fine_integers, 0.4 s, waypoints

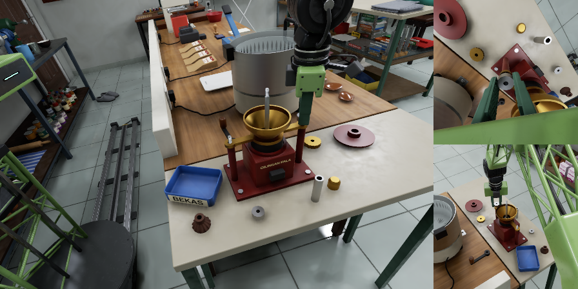R 950 -25 145, 0 0 -100, -25 -97 0, 27. Base. Camera 788 -480 461, -8 78 -62, 99 0 -13
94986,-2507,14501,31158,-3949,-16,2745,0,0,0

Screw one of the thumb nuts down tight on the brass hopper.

94995,-2511,14508,30237,-8515,-8,1968,2,6,-1
